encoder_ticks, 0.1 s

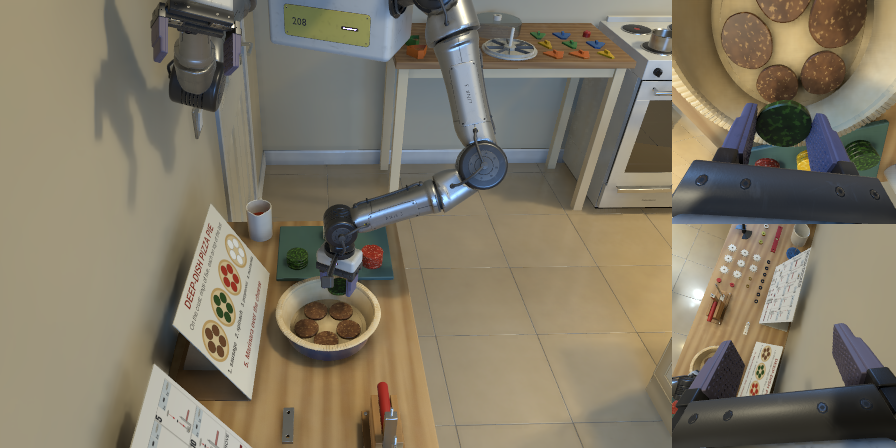R joints 63 -11 -22 95 16 -110 -18, 609 22 727, 64 32 -70, 69 -63 35, 94. L joints 24 31 -75 91 33 -71 59, 338 142 97, 0 0 -100, -6 -100 0, 53. Torso joints 748. Base. Camera 1296 525 1044, -74 -30 -60, -39 92 1
2770,1922,1803,3126,2228,794,1845,94,2324,2398,1195,3085,2427,1245,2723,53,748,0,0,2048

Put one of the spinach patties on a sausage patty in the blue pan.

2770,1922,1803,3125,2228,794,1845,94,2330,2404,1194,3069,2438,1260,2691,52,748,0,0,2048
